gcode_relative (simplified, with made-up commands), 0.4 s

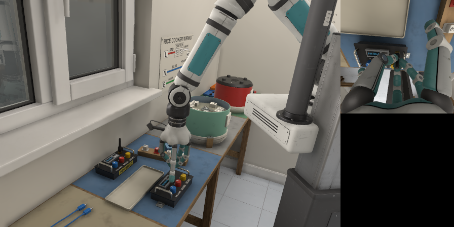R 143 457 78, 0 0 -100, 5 -100 0, 5, tips 0 -10 147, 89 -29 145, 7 8 146, -7 9 146, -95 -31 143. Base. Camera -634 648 579, 91 -19 -37, -18 -98 7

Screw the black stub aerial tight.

G91 G1 X0.9 Y0.1 Z0.1 A0.0 B0.1 C8.4 S7.8
M100 (thumb) 0.0 -6.7 2.5
M100 (middle) 3.7 3.6 2.4
M100 (ring) -2.3 3.9 2.2
M100 (little) 1.2 1.1 1.1
